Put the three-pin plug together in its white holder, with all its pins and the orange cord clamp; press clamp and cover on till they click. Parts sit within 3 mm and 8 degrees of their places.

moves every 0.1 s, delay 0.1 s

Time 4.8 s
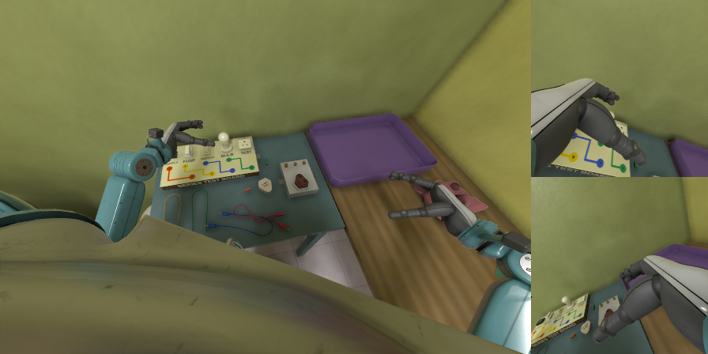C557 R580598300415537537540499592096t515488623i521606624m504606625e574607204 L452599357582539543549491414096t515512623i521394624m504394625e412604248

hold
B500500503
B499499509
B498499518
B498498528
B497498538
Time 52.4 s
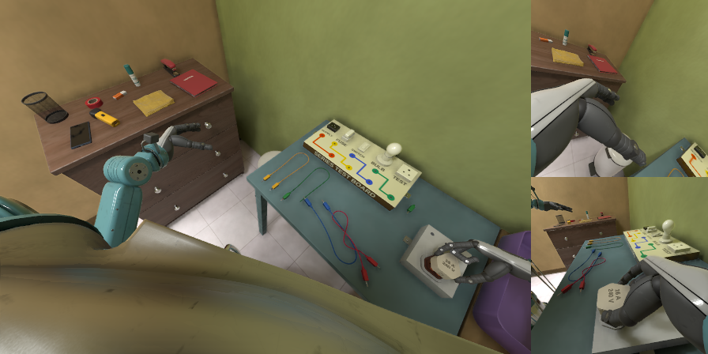C557 R624634264429567480473501596033t515513624i516578625m506544563e619575209 L450599354582539543549491414096t515512623i521394624m504394625e415605244

R500501501499499500500
R500501501499498501500
R500502502499498501500
R501503502
R500505501500499500500
R500506500
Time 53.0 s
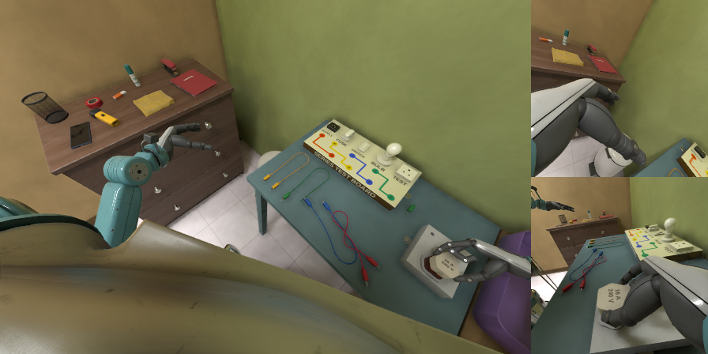C557 R624635264428566477471502596033t515513624i516578625m506544563e618576213 L450599354582539543549491414096t515512623i521394624m504394625e415605244

R500507500
R500506500
R500505500
R501504500
hold
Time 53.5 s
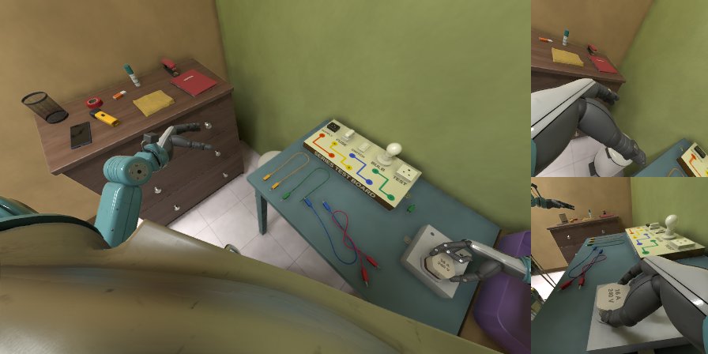C557 R624638264428566477470501596033t515513624i516578625m506544563e617577216 L450599354582539543549491414096t515512623i521394624m504394625e415605244

R500501500
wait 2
Rt500509499i500492499
Rt499500500i500499500
Rt500499500i500501500
Rt500499500i500501500
Rt500498500i500502500
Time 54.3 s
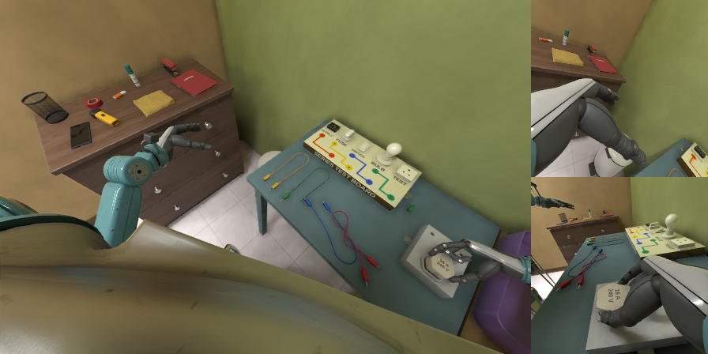C557 R624638265429566477470501596036t516511624i515580625m506544563e617577216 L450599354582539543549491414096t515512623i521394624m504394625e415605244

Rt500497500i500502500
Rt500496500i500505500m500500503
Rt500499500i500504500m500499505
Rm500498508
Rm500500510
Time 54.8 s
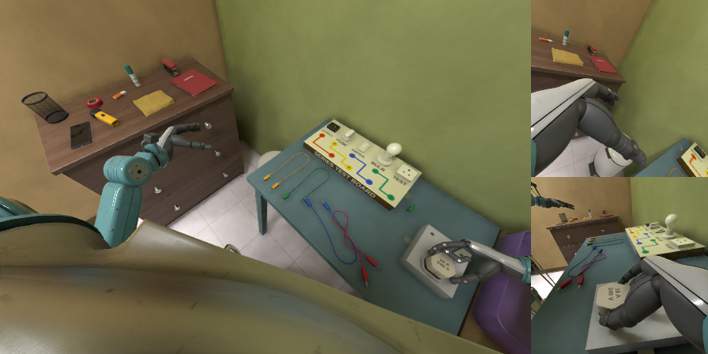C557 R624638265429566477470501596041t516508624i515585625m506543567e617577216 L450599354582539543549491414096t515512623i521394624m504394625e415605244

R500497500m500501509
R500492500m500502506
R500489500t500505500i500494500m500501500
R500489500t500511500i500489500m500500498
R500492501t500511500i500488500
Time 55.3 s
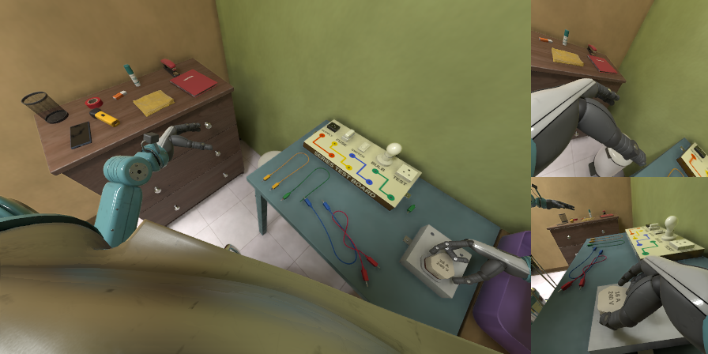C557 R624635265429566477470501595037t516511625i515582625m506544576e618576213 L450599354582539543549491414096t515512623i521394624m504394625e415605244

R500495501t500510500i500489500
R500498502t500508500i500495500
R501500502t500502500i500496500
R501502501t500503500
R500503500t500504499i500494499m500500499
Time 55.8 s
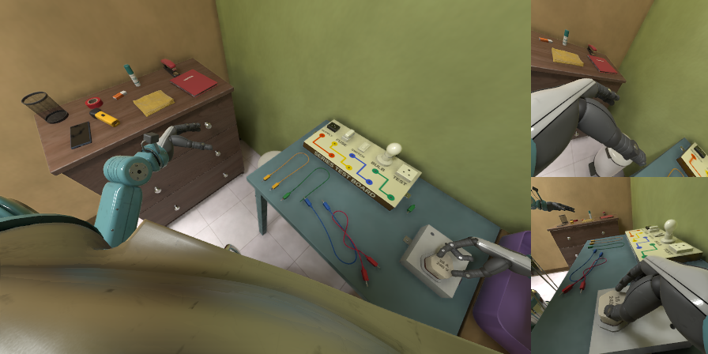C557 R625633265429566477470501596018t516523625i515569626m506543575e619576213 L450599354582539543549491414096t515512623i521394624m504394625e415605244

R500504500t500502500i500499500
R500506500t500504499i500495499
R501508500t499500500i499502500
R501512500
R501515500i499504501
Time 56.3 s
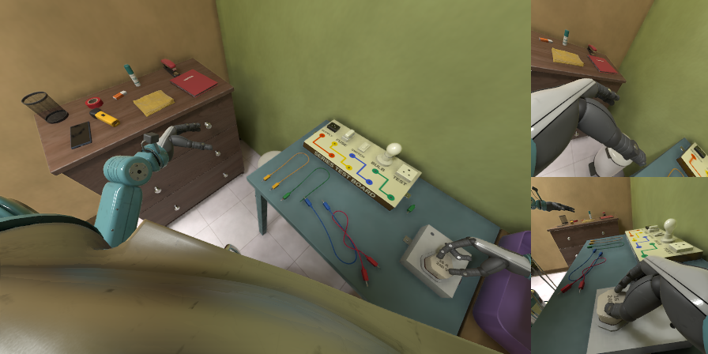C557 R625635266428566477470500596013t517526624i516565625m506543574e618577217 L451599354582539543549491414096t515512623i521394624m504394625e415605244

R501519499t496500500i497504501
R501520499t496502500i498502501
Rt496506499i498498500m500500498
R502502501500500500500t496510498i498494499m500500497
Rt495511498m500500497
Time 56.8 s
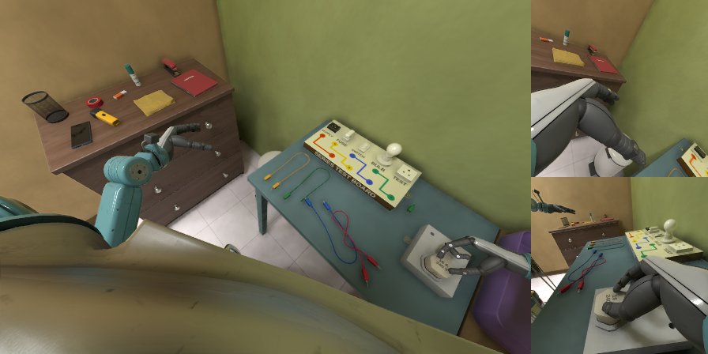C557 R626635266427565478470499595013t521525624i519564625m506543573e619577221 L451599354582539543549491414096t515512623i521394624m504394625e416605244

Rt496509498i498495498m500500497
Rm500500497
Rm500500497
R501502499t498499501i500502501m500500497
R501500499t497496501i499504501m500500497
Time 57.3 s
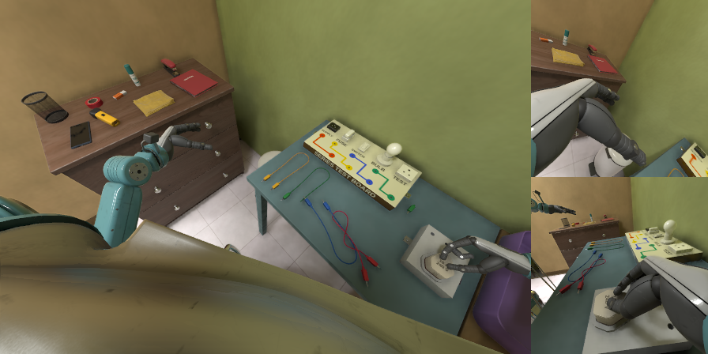C557 R626635266427565478470499595001t518535622i516558623m507544568e618577219 L450599354582539543549491414096t515512623i521394624m504394625e415605244

R500496500t497495501i499505501m500501498
R500489502t498494501i499505501m500501500
R501482504t499493501i499506501m500500505
R502475507i499505501m500500504
R502471511t500494501i500505501
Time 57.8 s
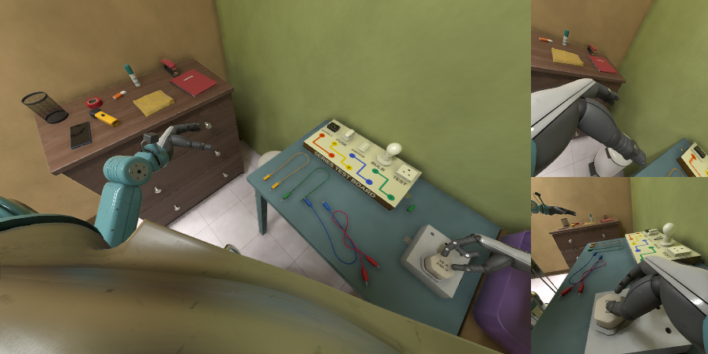C557 R626629267428565478470499595012t515528624i515566625m507544569e619574215 L450599354582539543549491414096t515512623i521394624m504394625e415605244

R503470514t500491501i500508501m500500502
R502473514t500487500i500512500
R502481511m500500502
R502489507m500500504
R501495503
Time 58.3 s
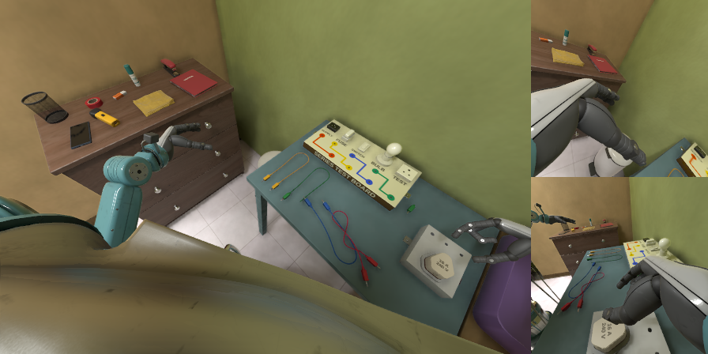C557 R627616274428565478470499595032t515514624i515580625m507544572e621571216 L450599354582539543549491414096t515512623i521394624m504394625e415605244

hold
hold
hold
hold
hold
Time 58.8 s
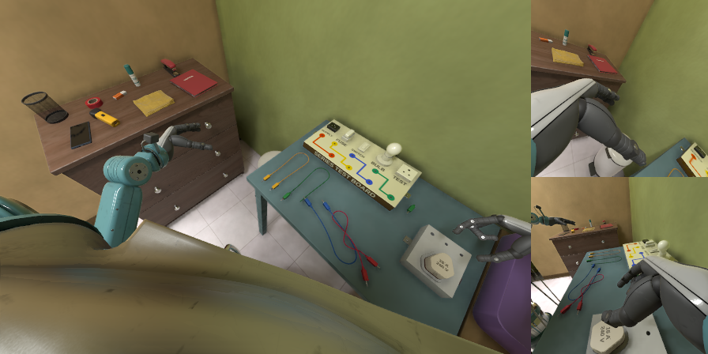C557 R628615274427565478470499595034t515513624i515580625m507544575e621571216 L450599354582539543549491414096t515512623i521394624m504394625e415605244

hold
hold
hold
hold
hold
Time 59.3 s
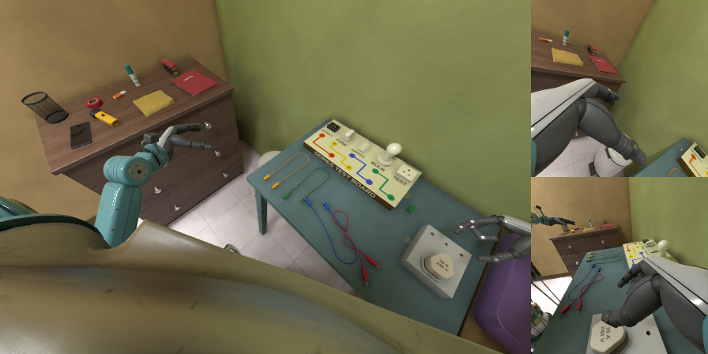C557 R628616274427565478470499595034t515513624i515580625m507544575e621571216 L450599354582539543549491414096t515512623i521394624m504394625e415605244

done
